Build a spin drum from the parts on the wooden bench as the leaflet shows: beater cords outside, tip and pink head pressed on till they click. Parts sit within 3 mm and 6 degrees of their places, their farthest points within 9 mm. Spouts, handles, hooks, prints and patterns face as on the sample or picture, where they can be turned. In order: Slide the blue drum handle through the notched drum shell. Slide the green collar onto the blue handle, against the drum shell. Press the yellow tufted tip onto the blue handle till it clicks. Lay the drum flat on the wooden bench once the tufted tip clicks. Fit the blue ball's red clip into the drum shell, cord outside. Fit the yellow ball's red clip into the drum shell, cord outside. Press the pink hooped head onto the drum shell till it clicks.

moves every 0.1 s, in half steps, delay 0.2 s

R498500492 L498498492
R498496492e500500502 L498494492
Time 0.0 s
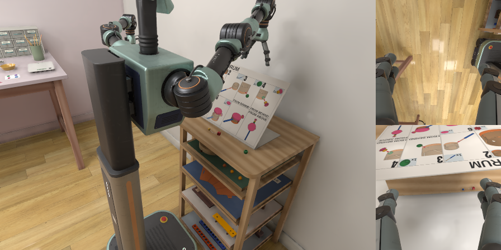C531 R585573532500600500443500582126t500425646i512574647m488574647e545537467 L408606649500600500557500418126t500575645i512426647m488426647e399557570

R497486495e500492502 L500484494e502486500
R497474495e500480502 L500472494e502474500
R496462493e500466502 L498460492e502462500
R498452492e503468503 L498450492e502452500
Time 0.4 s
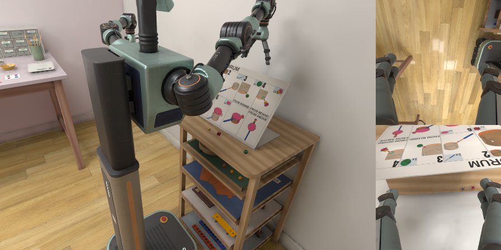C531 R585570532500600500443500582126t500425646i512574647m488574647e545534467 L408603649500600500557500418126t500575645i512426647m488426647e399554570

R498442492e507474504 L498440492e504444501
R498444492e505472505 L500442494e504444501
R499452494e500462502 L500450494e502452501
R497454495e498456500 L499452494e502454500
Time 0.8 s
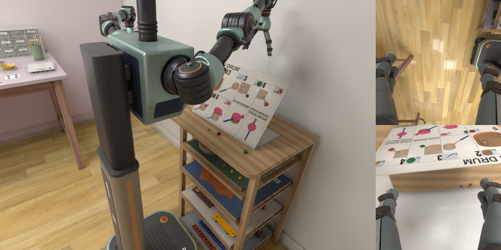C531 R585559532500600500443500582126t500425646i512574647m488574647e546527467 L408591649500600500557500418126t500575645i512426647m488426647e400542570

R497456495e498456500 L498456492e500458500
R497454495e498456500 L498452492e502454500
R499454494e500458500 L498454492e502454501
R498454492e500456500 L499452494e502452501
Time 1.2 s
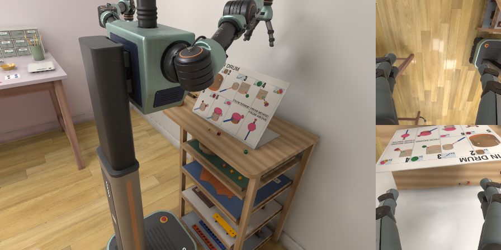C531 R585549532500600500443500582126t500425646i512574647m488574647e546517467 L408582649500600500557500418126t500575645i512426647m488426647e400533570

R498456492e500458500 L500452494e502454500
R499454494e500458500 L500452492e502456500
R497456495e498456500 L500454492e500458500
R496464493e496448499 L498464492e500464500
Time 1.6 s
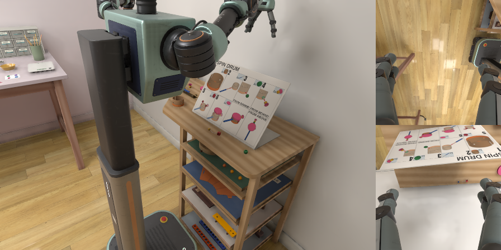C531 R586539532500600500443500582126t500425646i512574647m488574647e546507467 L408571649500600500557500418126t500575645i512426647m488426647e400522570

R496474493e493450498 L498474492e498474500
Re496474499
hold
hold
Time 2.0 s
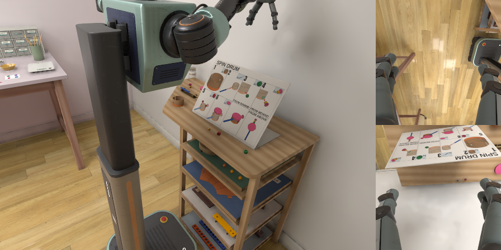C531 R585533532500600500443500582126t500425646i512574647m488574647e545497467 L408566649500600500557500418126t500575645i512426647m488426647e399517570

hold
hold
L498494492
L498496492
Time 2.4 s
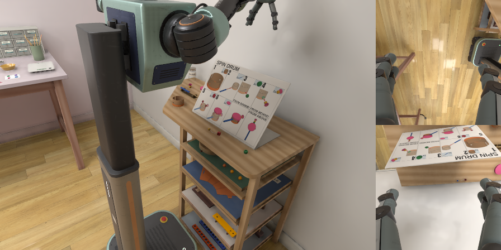C531 R586533532500600500443500582126t500425646i512574647m488574647e545497467 L408566649500600500557500418126t500575645i512426647m488426647e399517570

L505502495501500498500
L514510497503498495500
L520514499502498493500
L527520502504498491500
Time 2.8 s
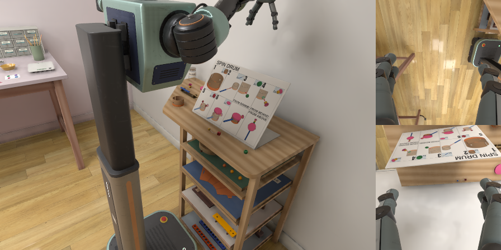C531 R585533532500600500443500582126t500425646i512574647m488574647e545497467 L409567650502600501558500418126t500575645i512426647m488426647e399518570

L534526504505496488500
L544530503506494484500
L550536504506494482500
L557540504505492478500
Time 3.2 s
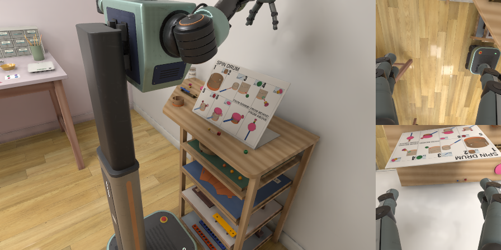C531 R585533532500600500443500582126t500425646i512574647m488574647e545497467 L418573652510599504560497420126t500575645i512426647m488426647e399521571

L565542503504488476500
L570542501503486472500e500524502
L578546499502484468500e498528500
L580546497502480467500e500532500
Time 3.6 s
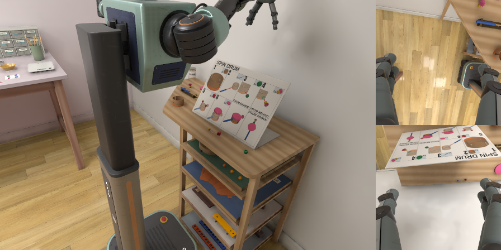C531 R585533532500600500443500582126t500425646i512574647m488574647e545497466 L432583655527596508565488425126t500575645i512426647m488426647e399525571

L583546494499476463500e498536499
L586544489496472460500e496538499
Re503512503 L583540486492470459500e495540495
L579538485489466457500
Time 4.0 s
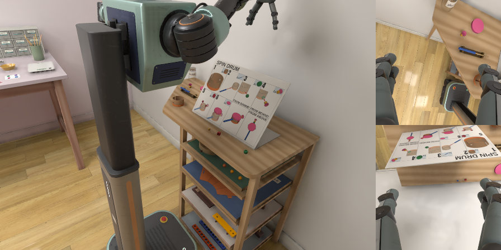C531 R585533532500600500443500582126t500425646i512574647m488574647e544495466 L452594655550586514571469437126t500575645i512426647m488426647e399532571

R498500492 L577538485485460454500
L568534485480456453500
L558534484476452452500
L548534484472448453500
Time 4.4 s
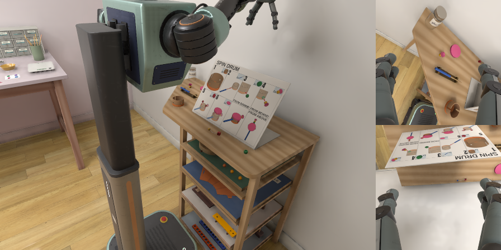C531 R586533532500600500443500582126t500425646i512574647m488574647e545498467 L469602653570567523570439464126t500575645i512426647m488426647e397541569

L535538483466444455500
L521542485462442456500
L506550484458436457500
L493558481454432458500
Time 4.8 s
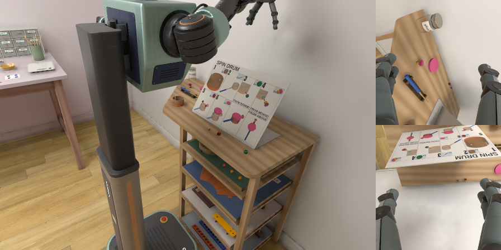C531 R586533532500600500443500582126t500425646i512574647m488574647e545499467 L478611651577550539551414509126t500575645i512426647m488426647e395551565

L477568475451430461500
L463574466450432465500
L454582456449430469500
L465560465461434475500
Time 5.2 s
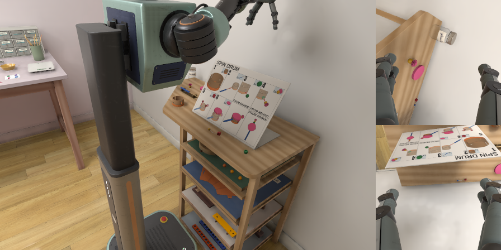C531 R586533532500600500443500582126t500425646i512574647m488574647e545499467 L474627648565547560506418557126t500575645i512426647m488426647e392560558

L488520486478446485500
L503498497485454491500
L508498490484456494500
L507504480480460495500
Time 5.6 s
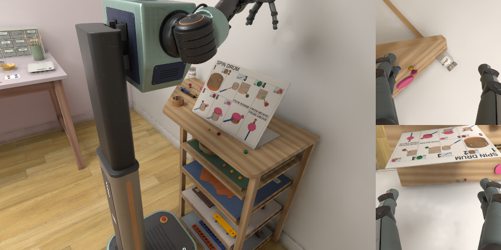C531 R585533532500600500443500582126t500425646i512574647m488574647e545499467 L470635644544553573467434568126t500575645i512426647m488426647e392568553

L509508469476462496500
L513510460473466498500
L517510451471470499500
L519510442469474499500
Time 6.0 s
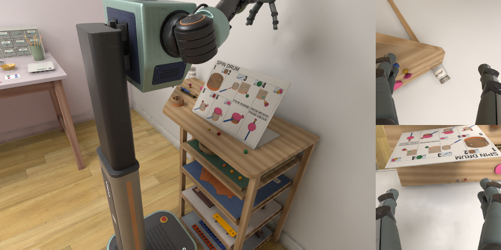C531 R586533532500600500443500582126t500425646i512574647m488574647e545499467 L472638639524565572446447565126t500575645i512426647m488426647e396575551

L521510437467478502500
L524506430466482502500
L527500427468486504500
L527496425468490504500
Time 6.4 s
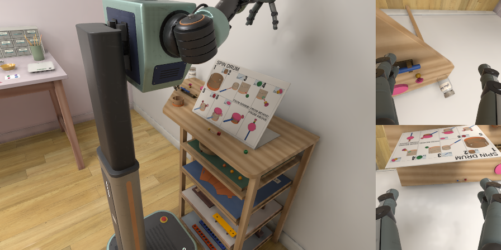C531 R586533532500600500443500582126t500425646i512574647m488574647e545499467 L477641625513581557434463566126t500575645i512426647m488426647e402582549

L526494423468494504500
L525490426468496506500
L524484430470498505500
L522482431472502505500
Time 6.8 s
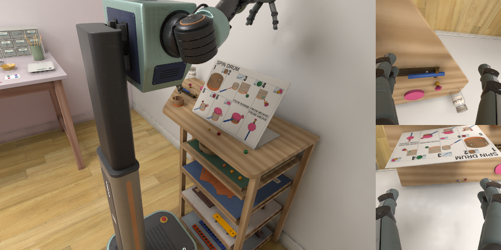C531 R585533532500600500443500582126t500425646i512574647m488574647e545499467 L482640609507593537432477569126t500575645i512426647m488426647e408587548

L519480434476504504500
L516478438477504506500
L513478445479504505500
L512478448481506505500
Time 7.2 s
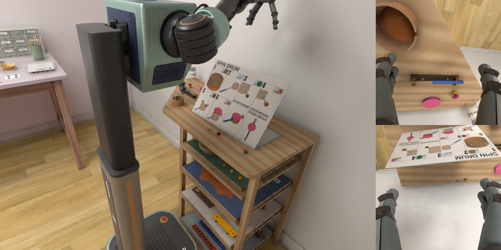C531 R586533532500600500443500582126t500425646i512574647m488574647e545499467 L487636594504598519434488574126t500575645i512426647m488426647e414590547

L509480454484506504500
L506480459486506503500
L504482466488504503500
L503484472490504502500
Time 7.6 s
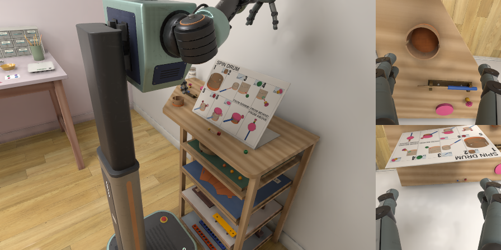C531 R586533532500600500443500582126t500425646i512574647m488574647e545499467 L489632584502600506437496578126t500575645i512426647m488426647e418592547

L503488479492504502500
L502490483494502501500
hold
L499496494
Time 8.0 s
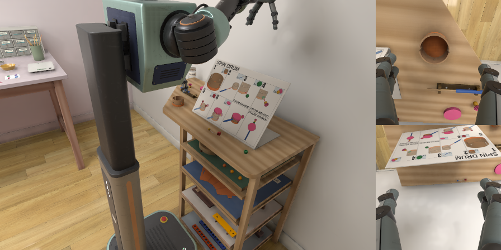C531 R585533532500600500443500582126t500425646i512574647m488574647e545499467 L490630579500600500439500580126t500575645i512426647m488426647e420593546

hold
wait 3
L499496496
L499494496
hold
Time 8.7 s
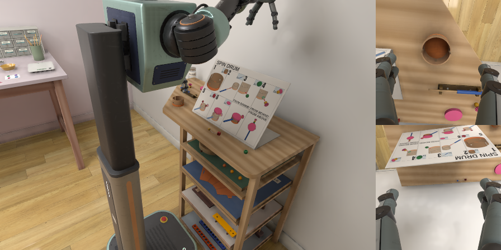C531 R585533532500600500443500582126t500425646i512574647m488574647e545499467 L490630579500600500439500579126t500575645i512426647m488426647e420593546

L499496496
hold
L499498496
L499504496500502500500t500493500i500507500m500507500
L500520494t500488500i500512500m500512500
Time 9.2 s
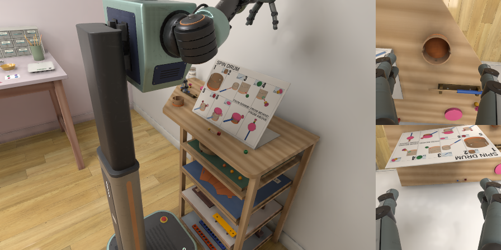C531 R585533532500600500443500582126t500425646i512574647m488574647e545499467 L490629579500600500439500579126t500575645i512426647m488426647e420593547

L500532492t500489500i500511500m500511500
L500538490t500491500i500511500m500511500
L500532490t500493500i500511500m500511500
L500514494t500494500i500511500m500511500
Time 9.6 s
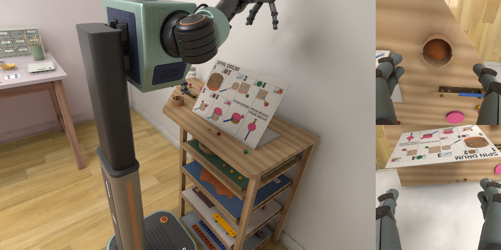C531 R586533532500600500443500582126t500425646i512574647m488574647e545499467 L490635578500600500440500580108t500563646i512438647m488438647e420595543

Lt500494500i500510500m500510500
Lt500494500i500504500m500504500
Lt500493500i500504500m500504500
Lt500501500
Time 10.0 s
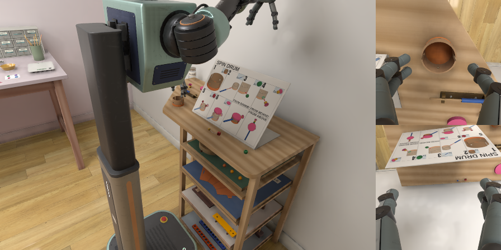C531 R586533532500600500443500582126t500425646i512574647m488574647e545499467 L490638577500600500440500580088t500556646i512450647m488450647e421596541

Lt500491500i500512499m500512499
Lt500499500i500501500m500501500
Lt500495500i500502500m500502500
Lt500500499i500495500m500495500
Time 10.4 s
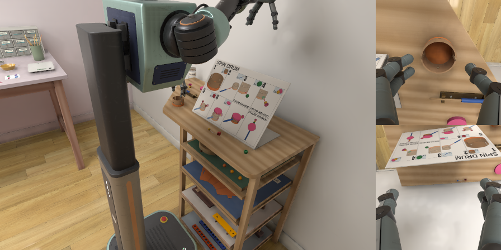C531 R585533532500600500443500582126t500425646i512574647m488574647e545499467 L490638577500600500440500580075t500550646i512457647m488457647e421596541

hold
hold
hold
L499512496
L499528496
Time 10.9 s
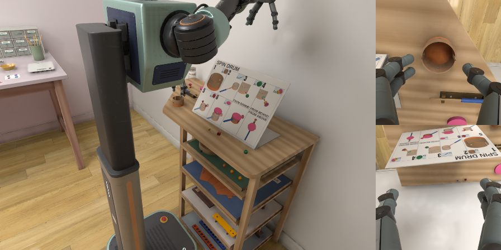C531 R585533532500600500443500582126t500425646i512574647m488574647e545499467 L490638577500600500440500580078t500548645i512453647m488453647e421596541

L499536496
L498536499
L500534498
L500530498
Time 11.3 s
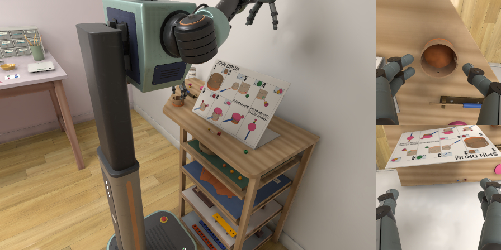C531 R585533532500600500443500582126t500425646i512574647m488574647e545499467 L490645577500600500440500580078t500548645i512453646m488453646e421598538

L499524496
L499518496
hold
hold
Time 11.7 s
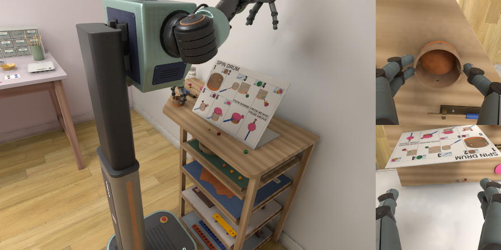C531 R586533532500600500443500582126t500425646i512574647m488574647e545499467 L490651577500600500440500580078t500548645i512453646m488453646e422600535

L498498499t500495500i500504500m500504500
Lt500487500i500512500m500512500
Li500512500m500512500
Lt500493500i500512500m500507500
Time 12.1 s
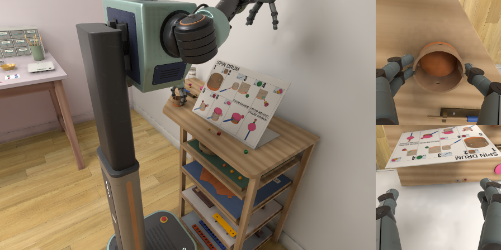C531 R586533532500600500443500582126t500425646i512574647m488574647e545499467 L490652577500600500440500580074t500546645i512455646m488455646e422600535

Lt500493500i500504500m500504500
Lt500485498i500509499m500510499
Lt500477496i500514498m500515498
Lt500478496
L499496496t500478496i500517498m500517498
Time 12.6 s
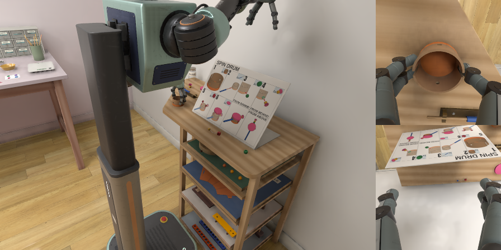C531 R585533532500600500443500582126t500425646i512574647m488574647e545499467 L490652577500600500440500580064t500541645i512460647m488459647e422600535

L499490496i500517497
L500480498
L500468498
L501460498
L500462498
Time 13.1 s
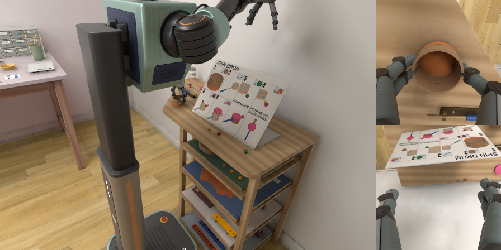C531 R585533532500600500443500582126t500425646i512574647m488574647e545499467 L490649577500600500440500580063t500541645i512460647m488459647e421599537

L500466498
L499478496
hold
hold
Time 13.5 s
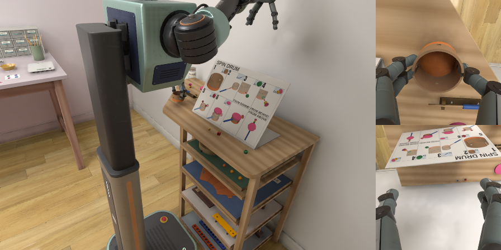C531 R585533532500600500443500582126t500425646i512574647m488574647e545499467 L490642577500600500440500580063t500541645i512460647m488459647e421597540

hold
Rt500508500i500492500m500492500 L509490487497502497500
Rt500512500i500488500m500488500 L520478474492506492500
Rt500511500i500489500m500489500 L533466459484510485500
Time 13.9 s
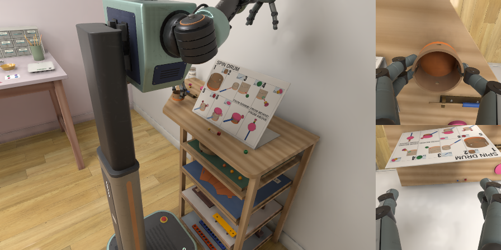C531 R585533532500600500443500582126t500427646i512572647m488572647e545499467 L491641576501600499441502580063t500541645i512460647m488460647e421597540

Rt500509499i500490499m500490499 L542456444479514481500
Rt500507500i500489500m500489500 L550450426471518476500
Rt500506500i500489500m500489500 L555450408463520474500
Rt500506500i500488500m500488500 L554462392456518474500
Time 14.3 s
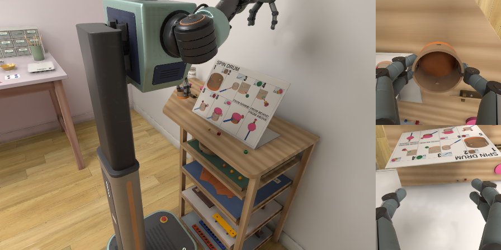C531 R586533532500600500443500582099t500441646i512557647m488557647e545499467 L500633565514598483451522584063t500541645i512460647m488460647e423597541

Rt500507500i500489500m500489500 L548480385453512477500
Rt500507500i500489500m500489500 L549498381452506481500
Rt500508500i500488500m500488500 L549508383455500484500
Rt500509500i500488500m500488500 L554504384457498486500
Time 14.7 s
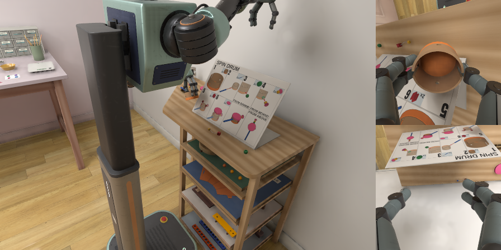C531 R586533532500600500443500582078t500448646i512543647m488543647e545499467 L512628540527582450465557575063t500541645i512460647m488460647e429602533

Rt500509500i500488500m500488500 L556494391462498487500
Rt500509500i500488500m500488500 L553482405470498487500
Rt500510500i500489500m500489500 L544476421476498487500
Rt500512500i500494500m500494500 L532476445483500490500
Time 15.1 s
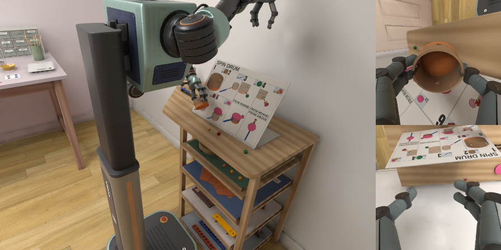C531 R586533532500600500443500582054t500459646i512529647m488529647e545499467 L524627516535562430471578555063t500541645i512460647m488460647e438608515

Rt500512500i500496500m500496500 L521482462488500493500
Rt500509500i500499500m500499500 L510490481495500495500
Rt500508498i500493498m500493498
Rt500504500i500499500m500499500
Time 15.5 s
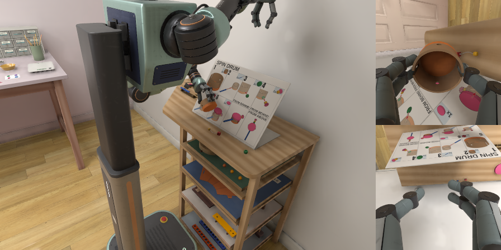C531 R586533532500600500443500582034t500472646i512523647m488523647e545499467 L529623508538553424476585547063t500541645i512460647m488460647e442609508

Rt500507498i500495499m500495499
Rt500501501i500502501m500502501
L500498498
Rt500499501 B500502501
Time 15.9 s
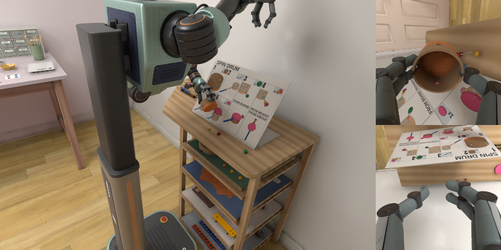C531 R586533532500600500443500582024t500478645i512519646m488519646e545499467 L529623508539553424476585547063t500541645i512460647m488460647e442609508

Ri500502500m500502500 B500508503
B500517507
B499527511
B499536515
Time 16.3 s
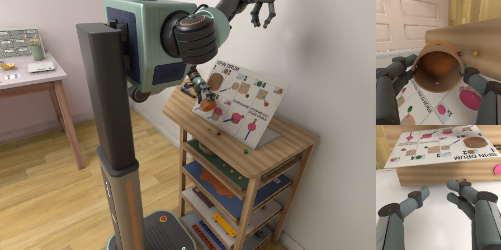C531 R584533534499600500442500582027t500477646i512522647m488522647e543499471 L528623510539553425475585547063t500541645i512460647m488460647e440609511

B499543518
B498549520
B498555522
B498561525
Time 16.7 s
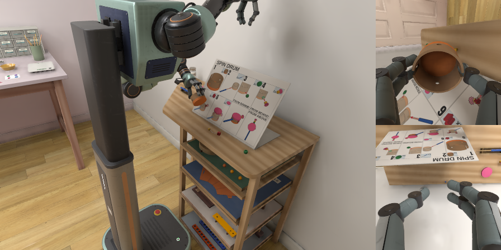C531 R567533557500600500438500578028t500477646i512522647m488522647e530499489 L512623529543553427473585546063t500541645i512460647m488460647e425609524

B498563526
B497567528
B497569529
B497569529
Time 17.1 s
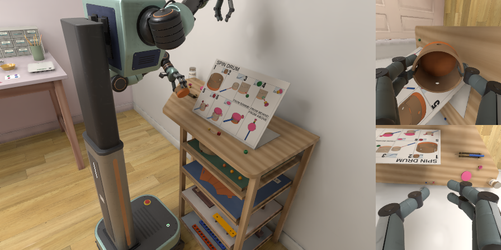C531 R541533587500600500432500573028t500477646i512522647m488522647e509499517 L488623555549553431470585543063t500541645i512460647m488460647e402609543

B497569529
B497566527
B498562526
B498559525
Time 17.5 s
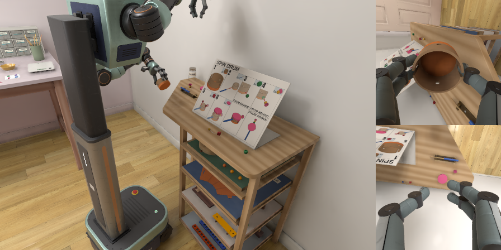C531 R508533618500600499426501567028t500477646i512522647m488522647e484499545 L459623581555553435466585540063t500541645i512460647m488460647e375609561

B498552522
B498547519
B499539516
B499531513
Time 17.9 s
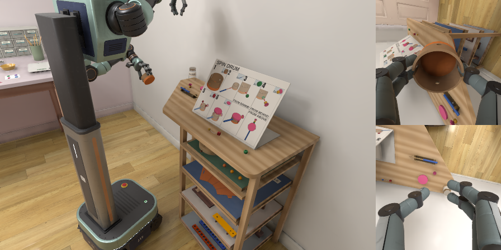C531 R482533639500600499421501562028t500477646i512522647m488522647e463499565 L435623600559553439463585538063t500541645i512460647m488460647e352609574

B499523510
B500514506
hold
hold
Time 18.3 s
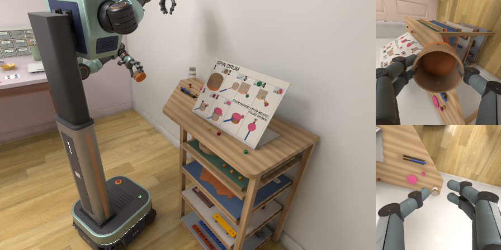C531 R469533649500600499420501559028t500477646i512522647m488522647e453499574 L424623608561553441462585537063t500541645i512460647m488460647e342609579

hold
hold
hold
hold
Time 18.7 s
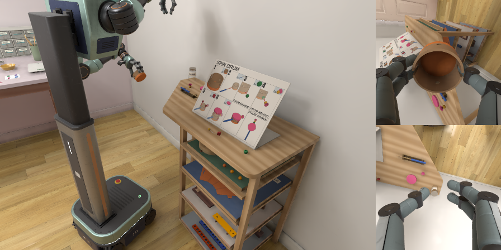C531 R471533647500600500420500559028t500477646i512522647m488522647e453499574 L425623607561553441462585537063t500541645i512460647m488460647e342609579

hold
hold
hold
hold
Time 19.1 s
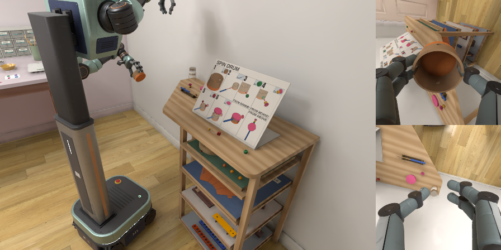C531 R469533648500600500419500559028t500477646i512522647m488522647e452499574 L424623607561553441462585537063t500541645i512460647m488460647e342609579

R500500494
R501506496500504500500
R506516499500510502500
R511526503502516501500
